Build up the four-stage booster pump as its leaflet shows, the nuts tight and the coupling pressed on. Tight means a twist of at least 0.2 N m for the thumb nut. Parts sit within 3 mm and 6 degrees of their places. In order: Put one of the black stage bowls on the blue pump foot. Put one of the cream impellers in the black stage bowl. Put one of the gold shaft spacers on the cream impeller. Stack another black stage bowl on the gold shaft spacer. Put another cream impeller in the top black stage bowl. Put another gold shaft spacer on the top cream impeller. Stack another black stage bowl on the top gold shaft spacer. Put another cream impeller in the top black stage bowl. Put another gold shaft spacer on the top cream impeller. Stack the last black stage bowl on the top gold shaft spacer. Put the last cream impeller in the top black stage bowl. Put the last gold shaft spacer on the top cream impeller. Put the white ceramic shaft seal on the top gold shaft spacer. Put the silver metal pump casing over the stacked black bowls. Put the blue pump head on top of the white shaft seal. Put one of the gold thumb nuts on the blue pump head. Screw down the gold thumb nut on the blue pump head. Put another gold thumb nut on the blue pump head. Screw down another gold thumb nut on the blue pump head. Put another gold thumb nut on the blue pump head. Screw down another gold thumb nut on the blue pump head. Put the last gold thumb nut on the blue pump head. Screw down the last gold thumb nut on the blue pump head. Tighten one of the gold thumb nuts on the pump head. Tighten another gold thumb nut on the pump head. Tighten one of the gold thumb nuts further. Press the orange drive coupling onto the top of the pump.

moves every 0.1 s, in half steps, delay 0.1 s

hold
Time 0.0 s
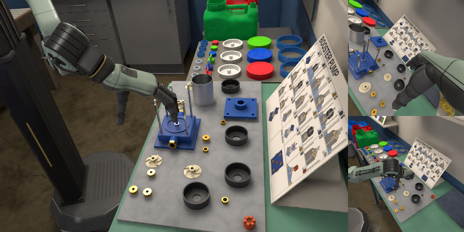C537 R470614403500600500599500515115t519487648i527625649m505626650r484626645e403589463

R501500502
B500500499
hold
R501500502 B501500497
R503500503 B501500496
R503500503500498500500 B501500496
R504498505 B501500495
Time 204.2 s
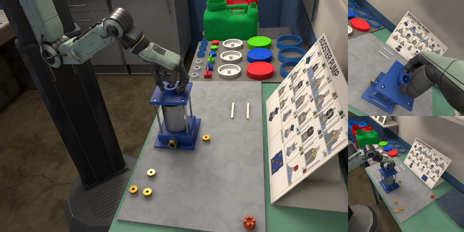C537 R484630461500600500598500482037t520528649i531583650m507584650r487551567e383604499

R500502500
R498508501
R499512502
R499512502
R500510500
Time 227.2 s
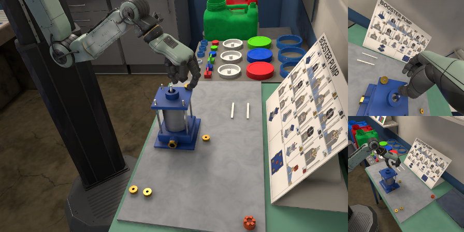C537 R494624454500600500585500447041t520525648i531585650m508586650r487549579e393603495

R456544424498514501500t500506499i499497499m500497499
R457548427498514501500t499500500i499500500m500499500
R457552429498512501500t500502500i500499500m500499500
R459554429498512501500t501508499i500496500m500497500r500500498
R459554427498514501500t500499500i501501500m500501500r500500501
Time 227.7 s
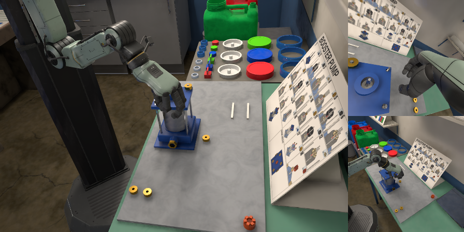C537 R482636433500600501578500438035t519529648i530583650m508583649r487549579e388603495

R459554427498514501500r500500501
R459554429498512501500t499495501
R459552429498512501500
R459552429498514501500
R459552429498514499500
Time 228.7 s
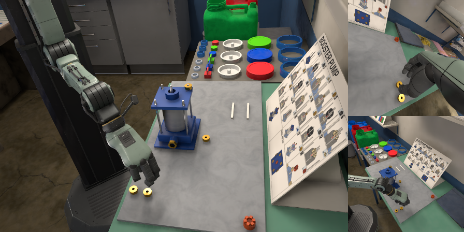C537 R461663395501600501560501420036t519528649i531584650m508584649r487549580e390602487

R496520495498506501500
R498510499
hold
hold
hold
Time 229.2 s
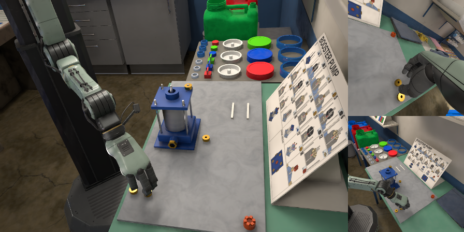C537 R459668393500600500556500417036t519528649i531584650m508584649r487549580e391602487

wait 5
R502500499
hold
R502500499
hold
R500500500
R500502500
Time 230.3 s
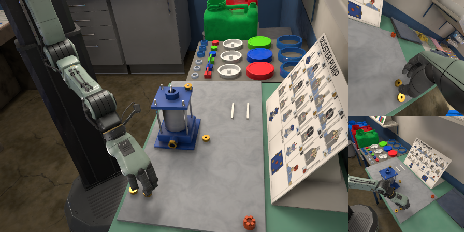C537 R459668393500600500556500417036t519528649i531584650m508584649r487549580e391602486

R500516500
R501530502
R501536502
R500534500
R500526500
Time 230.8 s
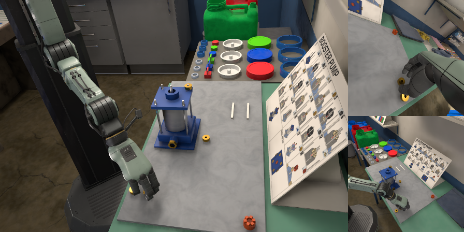C537 R460675393500600500556500417036t519528649i531584650m508584649r487549580e391602486

R500518500
R500514500
R500510500
hold
hold
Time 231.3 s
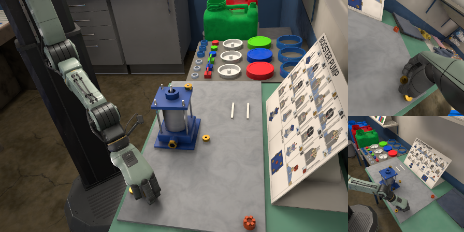C537 R460679393500600500556500417036t519528649i531584650m508584649r487549580e392602485

hold
Rt500504500i500497500m500497500
Rt500508500i500494500m500494500
Rt500511500i500491500m500491500
Rt500505500i500490500m500490500
Rt500499500i500495500m500496500
Rt500501500i499499500m500501500
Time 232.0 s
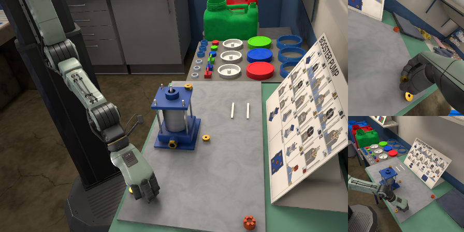C537 R460679393500600500556500417019t519536649i532575650m508574650r487549580e392602485

Rt501513497i499497499m500498499r500500498
Rt503523493i498493497m500492496r500500496
Rt503527491i498489496m500489495
Rt503524491i498487495r500500496
R500500500t502523492i498486496m499488496r500500497
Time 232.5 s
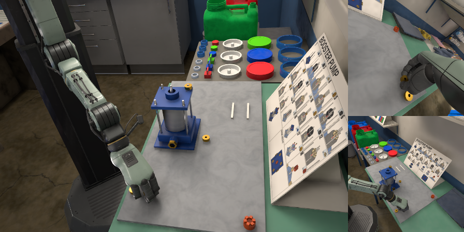C537 R459679393500600500556500417016t520540648i531576650m508574649r487549576e392602485

Rr500500497
Rr500501497
hold
Rm500489495r500501497
R500494500
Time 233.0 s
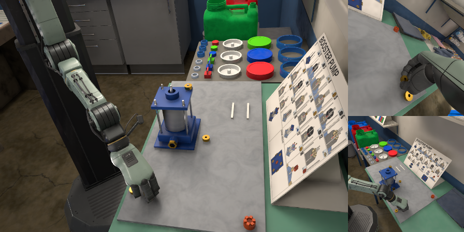C537 R460679393500600500556500417015t520540648i531575650m507574650r487550571e392602485

R500480500r500501497
R502462508
R505444522
R508434539
R509432556
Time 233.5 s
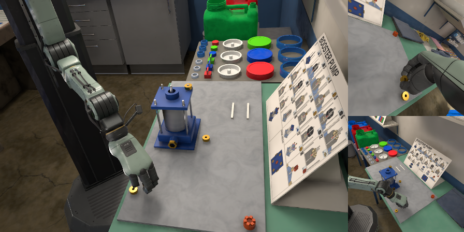C537 R460669396500600499556499417015t520539648i531575650m508573650r487551568e390603488

R512430565
R512430567
R512430567502502501500
R512430567
R512430567
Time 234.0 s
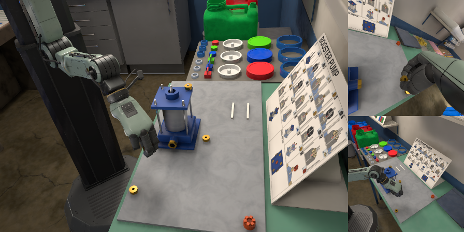C537 R463649415500600499555499417015t520540648i531575650m508573649r487551568e384604498

R512430567
R514434571
R515442575t500523492r500501499
R515456577
R515472575
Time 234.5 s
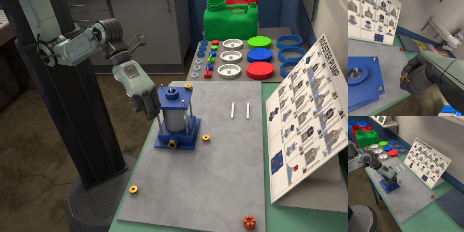C537 R467632435500600499555499417015t520540648i531575650m508573649r487551567e379604502

R512486567502500499500
R511496557
R509500543
R504500528502502501500
R503500516
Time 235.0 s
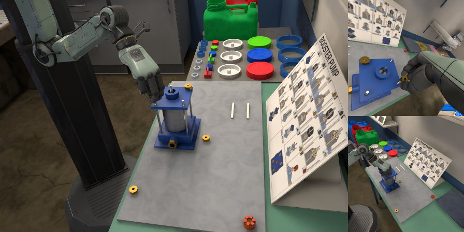C537 R469629450500600499555499416015t519539648i531575650m508573649r487552567e375603503

hold
hold
hold
hold
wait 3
R500506500
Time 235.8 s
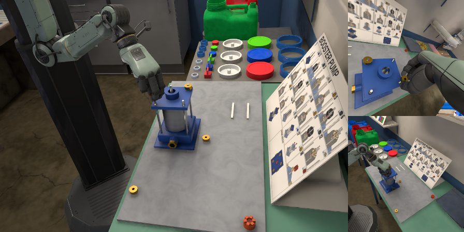C537 R470629452500600500554500416015t519539648i531575650m508573649r487552567e375603503

R500512500
R500514500
R500512500
R500512500
R500512500
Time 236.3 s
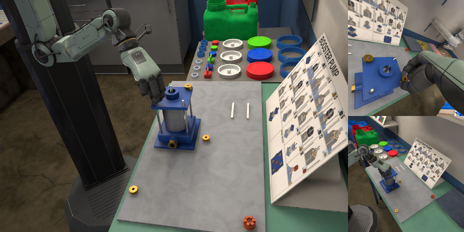C537 R470632452500600500554500416015t519539648i531575650m508573649r487552567e374603503

R500512500
R500512500500504500500
R500506500500528500500
R500502500500548500500
R500502500500536500500
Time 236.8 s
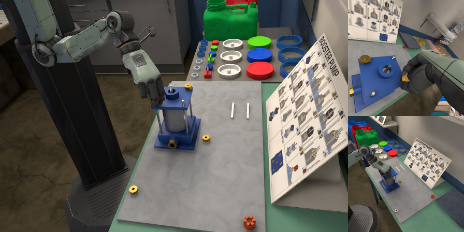C537 R470634452500600500546500411015t519539648i531575650m508573649r487552567e374603503

R500502500500514500500
hold
hold
R499502498501500502500t501513496i499493498m500494498
R498502494t500501500i500499500m500499500
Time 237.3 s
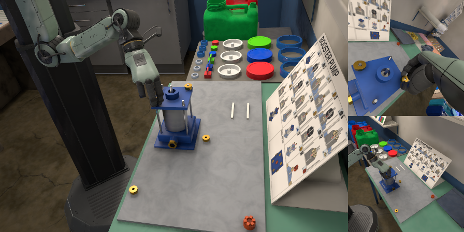C537 R470634452501600500531500405015t518539648i531574650m508573649r487552567e377604502

R497504490t500499500i500501500m500501500
R494504487
R493504483t500501499i500502500m500502500
R495502483i500502500m500502500
R497502484t499501499i500505500m500505500
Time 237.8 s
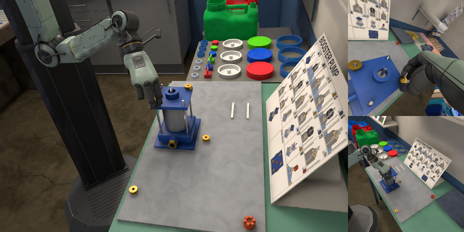C537 R469635449500600500531500405024t519532649i531576650m508575649r487552567e377604502

R498502486t501497499i500507500m500508500r500498505
R499500490t503493499i499510500m500511500r500497508
Rt504490499i499510500m500512500r500498509
Rt503487500i500511500m500511501r500499507
Rt501489500i500509500m500509501
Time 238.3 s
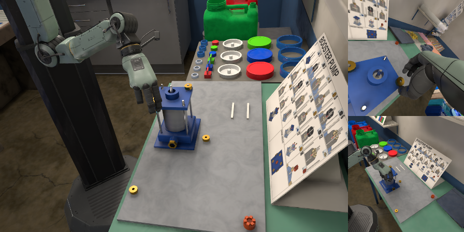C537 R468635447500600500531500405047t520523648i531589650m508589649r487549576e377604502

Rt499495500r500500503
R500500500t499500501
Rr500500501
hold
Rt500501500
hold
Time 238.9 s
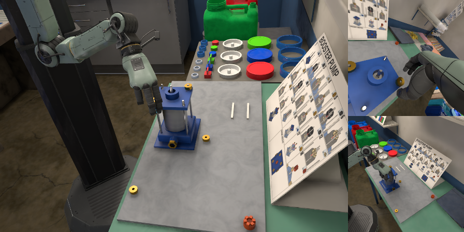C537 R468635447500600500531500405060t520516649i531596650m508596650r487549580e377604502

R504500501
R523500499
R542500495
R545500484
R537500472
R515500460
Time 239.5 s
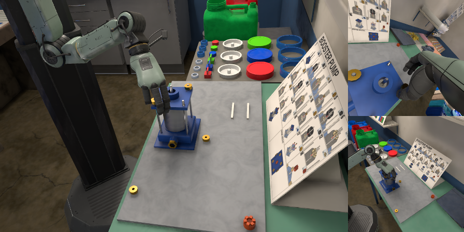C537 R475635446500600500531500405063t520513649i531596650m508596650r487549580e384604500

R493498456t499505500
R471498467t498503499
R457500482t494503499
R456500505t493500499
R462502526t493496500
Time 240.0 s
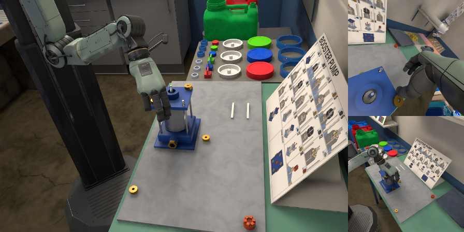C537 R474635437500600500530500405054t523522648i531596650m508596650r487549580e385604499

R479502540t496493500
R501502544t499491501
R525502534t502493501
R539500517t504496501
R542500493t504499500
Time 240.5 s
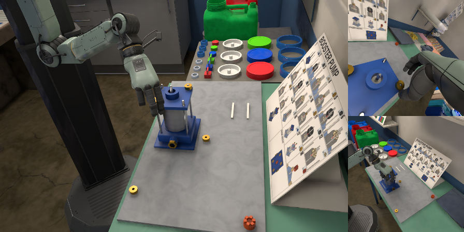C537 R471635445500600500531500405062t515514648i531596650m508596650r487549580e380604501

R534500475t505503500
R515500462t503505500
R495498456t502508500
R472498465t499509500
R458500479t495507500
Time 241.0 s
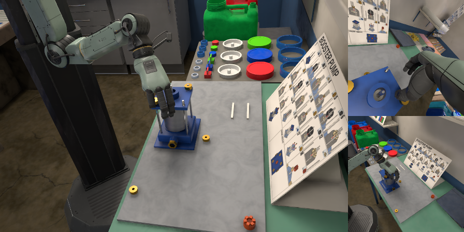C537 R478635439500600500531500405064t525512649i531596650m508596650r487549580e388603498

R453502504t492503500
R458502526t492498500
R479502540t494494500
R501502546t497491500
R526502536t501491500
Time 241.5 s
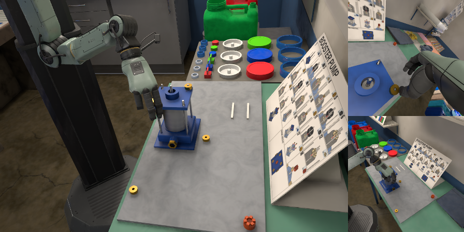C537 R469635441500600500530500405053t516524648i531596650m508596650r487549580e380604501

R541502519t504492501
R542500495t506496501
R534500475t507501501
R517500459t505505500
R495498456t502508500
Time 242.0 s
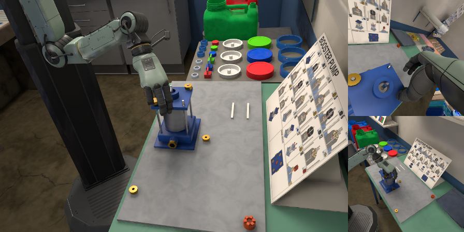C537 R477635444500600500531500405068t519509649i531596650m508596650r487549580e386604499

R473498466t499509500
R459500481t495507499
R453502504t493503499
R458502526t492498500
R479502540t494494500
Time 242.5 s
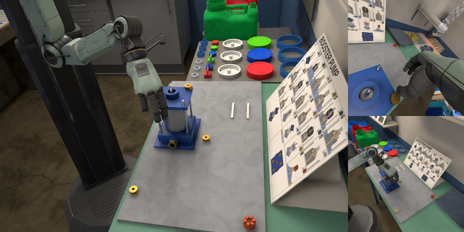C537 R472635437500600500530500405053t523524648i531596650m508596650r487549580e384604499

R501502546t497492501
R524502537t501491501
R539500519t504493501
R544500495t506497501
R537500476t507502500
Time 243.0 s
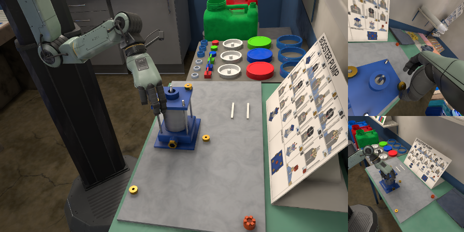C537 R472635446500600500531500405062t513514648i531596650m508596650r487549580e382604500

R517500461t506506500
R495500456t503508500
R473500466t500508500
R459500481t496507500
R453500504t493503500
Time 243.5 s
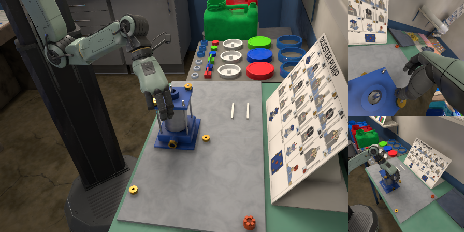C537 R476635438500600500530500405060t527516649i531596650m508596650r487549580e387604498

R460502525t492499500
R479502540t493494500
R501502546t496491500
R524502537t500490500
R540502521t504491501
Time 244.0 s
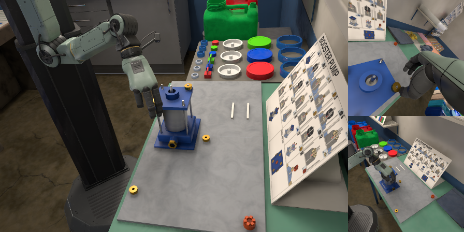C537 R469635443500600500531500405054t514522648i531596650m508596650r487549580e379604501

R543500497t507496501
R537500476t508501501
R517500461t507506500
R497500455t504508500
R472500465t500508500
